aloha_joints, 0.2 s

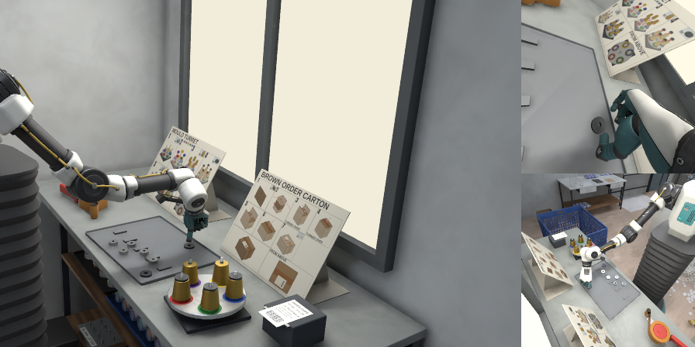R joints 33 13 56 42 -68 -59, 567 -270 37, 0 0 -100, 70 71 0, 29, tips 16 17 107, 16 77 107, 6 44 74, -10 40 66, -21 39 59. Torso joints 438. Base. Camera -486 -1585 827, 68 66 -31, 71 -70 7
[0.578, 0.230, 0.978, 0.733, -1.196, -1.030, 0.30, 0.016, 0.017, 0.107, 0.016, 0.077, 0.107, 0.006, 0.044, 0.074, -0.010, 0.040, 0.066, -0.021, 0.039, 0.059, 0.438, 0.000, 0.000, 0.000]

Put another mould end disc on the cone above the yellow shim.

[0.596, 0.222, 0.887, 0.743, -1.138, -1.073, 0.30, 0.016, 0.017, 0.107, 0.016, 0.077, 0.107, 0.006, 0.043, 0.074, -0.010, 0.040, 0.066, -0.021, 0.039, 0.060, 0.438, 0.000, 0.000, 0.000]
